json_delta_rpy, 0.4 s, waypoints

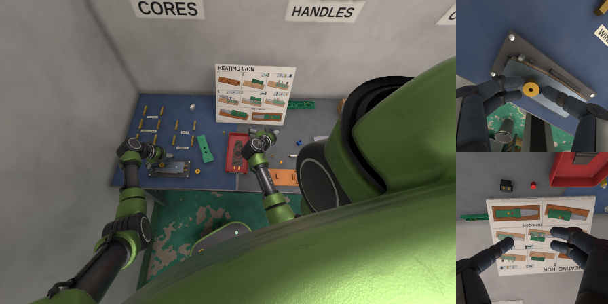R 477 -430 150, 72 -39 -57, 46 89 -3, 53, tips 0 -36 133, 12 35 134, -12 35 134. L 575 79 48, 0 5 -100, -3 -100 -5, 28, tips 0 23 130, 12 -22 131, -12 -22 131. Base. Head -28 63. Camera 89 -31 945, 39 -21 -89, -48 -88 0

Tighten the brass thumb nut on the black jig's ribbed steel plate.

{"right": {"position": {"x": -0.4, "y": 0.1, "z": 0.1}, "thumb": {"thumb_x": 0.0, "thumb_y": -0.6, "thumb_z": -0.2}, "index": {"index_x": 0.0, "index_y": -0.5, "index_z": -0.2}, "middle": {"middle_x": 0.0, "middle_y": 0.1, "middle_z": -0.8}}, "left": {"position": {"x": -0.1, "y": 0.6, "z": -1.2}, "rotation": {"roll": 0.0, "pitch": 0.1, "yaw": -1.6}, "grip": 0.09, "thumb": {"thumb_x": 0.0, "thumb_y": -7.8, "thumb_z": 0.0}, "index": {"index_x": 0.0, "index_y": 8.6, "index_z": 0.0}, "middle": {"middle_x": 0.0, "middle_y": 8.5, "middle_z": 0.0}}}
